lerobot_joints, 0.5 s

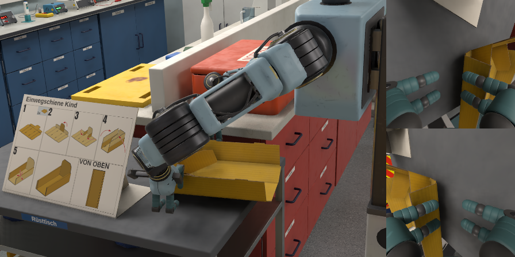R joints 40 42 -52 66 -85 75 -93, 491 -217 49, -10 58 -81, 13 -80 -59, 34, tips 19 -25 109, 19 25 109, -19 25 109, -19 -25 110. L joints 59 53 -95 98 -86 35 -48, 439 114 50, 10 -58 -81, 13 -80 59, 34, tips 19 25 109, 19 -25 109, -19 -25 110, -19 25 109. Torso joints 784. Base. Camera -225 1252 723, 43 -83 -34, -89 -44 -5
{"right_j1.pos": 39.9, "right_j2.pos": 41.7, "right_j3.pos": -51.6, "right_j4.pos": 65.8, "right_j5.pos": -85.1, "right_j6.pos": 75.5, "right_j7.pos": -93.2, "right_grip.pos": 30, "right_thumb_x.pos": 18.6, "right_thumb_y.pos": -25.2, "right_thumb_z.pos": 109.4, "right_index_x.pos": 18.6, "right_index_y.pos": 24.8, "right_index_z.pos": 109.4, "right_middle_x.pos": -18.6, "right_middle_y.pos": 24.7, "right_middle_z.pos": 109.5, "right_ring_x.pos": -18.6, "right_ring_y.pos": -25.3, "right_ring_z.pos": 109.8, "left_j1.pos": 58.7, "left_j2.pos": 52.9, "left_j3.pos": -94.8, "left_j4.pos": 98.2, "left_j5.pos": -86.0, "left_j6.pos": 35.1, "left_j7.pos": -48.2, "left_grip.pos": 30, "left_thumb_x.pos": 18.6, "left_thumb_y.pos": 24.8, "left_thumb_z.pos": 109.2, "left_index_x.pos": 18.6, "left_index_y.pos": -25.0, "left_index_z.pos": 109.2, "left_middle_x.pos": -18.6, "left_middle_y.pos": -25.0, "left_middle_z.pos": 109.6, "left_ring_x.pos": -18.6, "left_ring_y.pos": 24.9, "left_ring_z.pos": 109.2, "t1.pos": 783.6, "forward.pos": 0.0, "left.pos": 0.0, "turn_left.pos": 0.0}

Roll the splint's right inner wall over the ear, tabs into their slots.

{"right_j1.pos": 35.4, "right_j2.pos": 36.6, "right_j3.pos": -47.8, "right_j4.pos": 62.2, "right_j5.pos": -75.4, "right_j6.pos": 75.9, "right_j7.pos": -99.6, "right_grip.pos": 30, "right_thumb_x.pos": 18.6, "right_thumb_y.pos": -25.6, "right_thumb_z.pos": 109.5, "right_index_x.pos": 18.6, "right_index_y.pos": 24.4, "right_index_z.pos": 109.8, "right_middle_x.pos": -18.6, "right_middle_y.pos": 24.9, "right_middle_z.pos": 109.6, "right_ring_x.pos": -18.6, "right_ring_y.pos": -25.6, "right_ring_z.pos": 109.4, "left_j1.pos": 48.0, "left_j2.pos": 46.5, "left_j3.pos": -86.3, "left_j4.pos": 92.4, "left_j5.pos": -70.6, "left_j6.pos": 27.8, "left_j7.pos": -66.5, "left_grip.pos": 30, "left_thumb_x.pos": 18.6, "left_thumb_y.pos": 24.8, "left_thumb_z.pos": 109.8, "left_index_x.pos": 18.6, "left_index_y.pos": -25.3, "left_index_z.pos": 109.1, "left_middle_x.pos": -18.6, "left_middle_y.pos": -24.7, "left_middle_z.pos": 109.7, "left_ring_x.pos": -18.6, "left_ring_y.pos": 25.2, "left_ring_z.pos": 109.3, "t1.pos": 783.6, "forward.pos": 0.0, "left.pos": 0.0, "turn_left.pos": 0.0}
